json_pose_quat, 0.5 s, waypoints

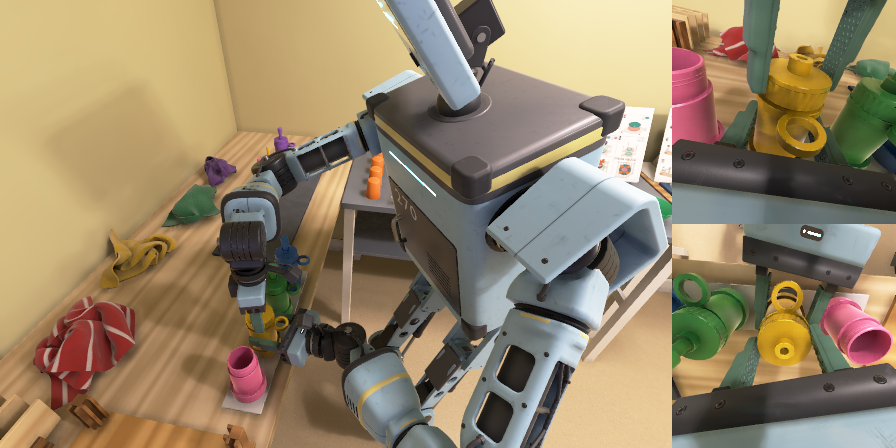R 452 -10 124, 0 0 -100, 20 98 0, 59. L 453 -10 71, 78 -60 -17, -61 -79 -1, 58. Base. Camera 445 464 718, -26 -75 -61, -95 32 1
{"right": {"position": [0.452, -0.010, 0.124], "rotation": [0.001, -0.100, -0.995, -0.002], "gripper": 0.059}, "left": {"position": [0.453, -0.010, 0.071], "rotation": [0.204, 0.725, -0.247, 0.610], "gripper": 0.058}, "base": [0.000, 0.000, 0.000]}

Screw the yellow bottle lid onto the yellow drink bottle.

{"right": {"position": [0.453, -0.009, 0.123], "rotation": [0.002, -0.587, -0.809, -0.005], "gripper": 0.051}, "left": {"position": [0.452, -0.011, 0.071], "rotation": [0.203, 0.724, -0.247, 0.611], "gripper": 0.048}}
